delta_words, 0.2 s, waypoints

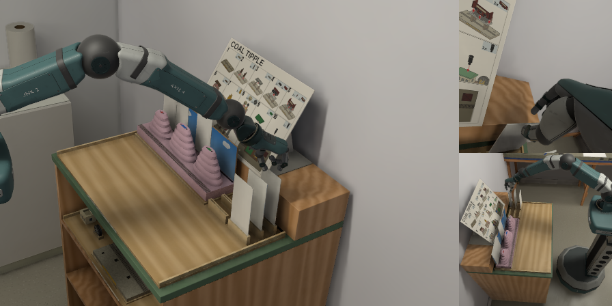R 188 947 1427, 9 97 22, 100 -9 -1, 14, tips 15 26 124, 15 67 125, 6 43 74. Camera 1161, 4 54 84, 100 -7 0

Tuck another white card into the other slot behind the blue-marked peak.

R down 3 near 1 tipaway 0 close 1t500503500i500498500m500500500
